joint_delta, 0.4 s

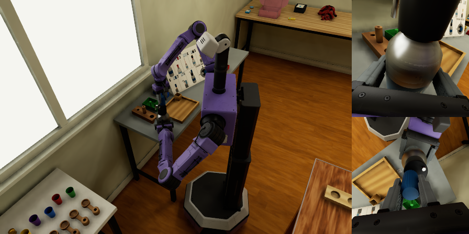R joints 157 28 39 122 -21 -74 121, 389 -128 272, 0 0 -100, 72 69 0, 33. L joints 48 38 91 115 8 11 37, 394 -112 100, 28 -93 -26, -96 -29 0, 88. Torso joints 767. Base. Camera 74 1067 1253, 14 -72 -68, -99 -15 -5

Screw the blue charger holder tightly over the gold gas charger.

R511486488499512512564492 L492500505502494504498492 B500500500
